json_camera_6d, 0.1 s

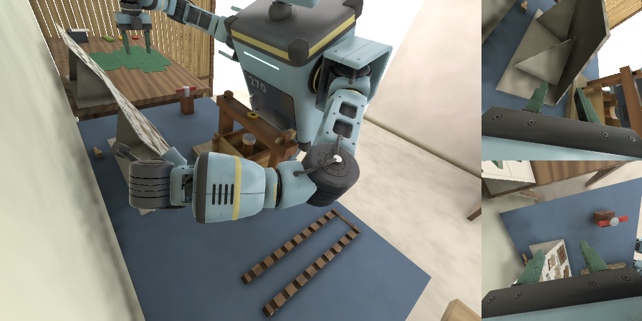R -390 -421 841, -11 75 65, 80 -32 51, 64. L -196 11 566, -23 -13 96, 75 -65 10, 48. Base. Camera 567, 11 -75 -65
{"right": {"position": [-0.390, -0.421, 0.841], "rotation": [-0.595, -0.572, 0.564, 0.796, -0.324, 0.511], "gripper": 0.064}, "left": {"position": [-0.196, 0.011, 0.566], "rotation": [-0.618, -0.746, -0.249, 0.751, -0.654, 0.096], "gripper": 0.048}, "base": [0.000, 0.000, 0.000]}

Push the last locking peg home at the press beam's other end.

{"right": {"position": [-0.390, -0.421, 0.841], "rotation": [-0.596, -0.571, 0.564, 0.796, -0.325, 0.511], "gripper": 0.064}, "left": {"position": [-0.201, 0.009, 0.587], "rotation": [-0.618, -0.745, -0.250, 0.749, -0.655, 0.099], "gripper": 0.048}, "base": [0.000, 0.000, 0.000]}
